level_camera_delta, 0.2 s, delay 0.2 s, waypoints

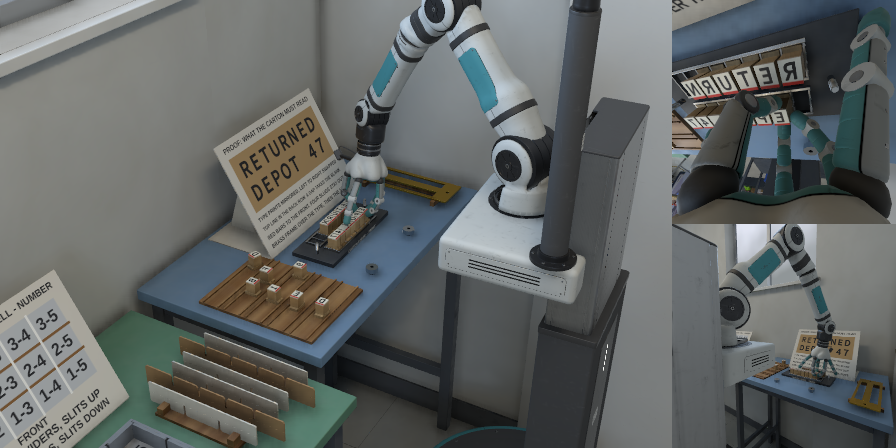R 57 1169 2023, -9 98 -15, 99 7 -13, 20, tips 0 -18 147, 102 -33 138, 9 13 146, -11 16 147, -94 -30 143. Base. Camera 1220, 0 51 86, 100 1 0

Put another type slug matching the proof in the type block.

R500501501500500500485t499505498i500500500m499500500r503494497l500500500 B500500500
